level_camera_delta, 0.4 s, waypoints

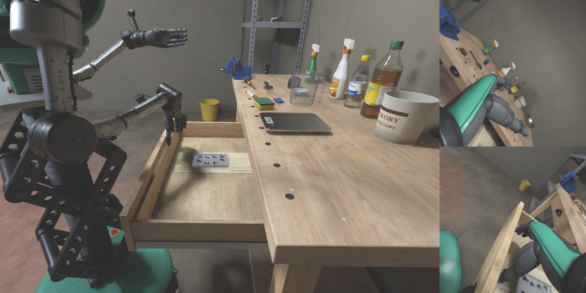R -185 383 805, -8 100 1, 1 -1 100, 96, tips 14 -12 123, 21 105 125, 4 106 125, -13 107 122, -28 103 103. L -192 22 1033, 68 -12 -72, -73 -4 -68, 96, tips 15 12 123, 21 -106 124, 4 -106 125, -13 -107 122, -28 -104 102. Camera 472, 1 47 88, 100 -1 0

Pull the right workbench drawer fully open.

R485502501499499501500t505501501i502502499m500500500l500502499 L499500500
